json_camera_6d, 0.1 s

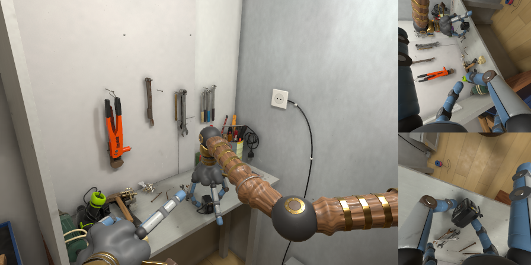R 34 280 1061, -2 93 37, -96 8 -27, 56, tips 0 -38 179, 141 0 162, 0 38 179, -141 0 162. L -155 236 604, 0 8 100, 63 78 -6, 15, tips 0 17 179, 146 0 157, 0 -17 179, -141 0 162. Camera 694, 2 -93 -37
{"right": {"position": [0.034, 0.280, 1.061], "rotation": [0.283, 0.357, -0.890, -0.959, 0.083, -0.271], "gripper": 0.056, "thumb": [0.000, -0.038, 0.179], "index": [0.141, 0.000, 0.162], "middle": [0.000, 0.038, 0.179], "ring": [-0.141, 0.000, 0.162]}, "left": {"position": [-0.155, 0.236, 0.604], "rotation": [0.778, -0.627, 0.046, 0.629, 0.775, -0.061], "gripper": 0.015, "thumb": [0.000, 0.017, 0.179], "index": [0.146, 0.000, 0.157], "middle": [0.000, -0.017, 0.179], "ring": [-0.141, 0.000, 0.162]}}

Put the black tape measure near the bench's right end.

{"right": {"position": [0.034, 0.280, 1.060], "rotation": [0.283, 0.357, -0.890, -0.959, 0.083, -0.271], "gripper": 0.035, "thumb": [0.000, -0.026, 0.179], "index": [0.145, 0.000, 0.158], "middle": [0.000, 0.026, 0.179], "ring": [-0.146, 0.000, 0.157]}, "left": {"position": [-0.155, 0.236, 0.604], "rotation": [0.778, -0.627, 0.046, 0.629, 0.775, -0.061], "gripper": 0.015, "thumb": [0.000, 0.017, 0.179], "index": [0.146, 0.000, 0.158], "middle": [0.000, -0.018, 0.179], "ring": [-0.145, 0.000, 0.158]}}
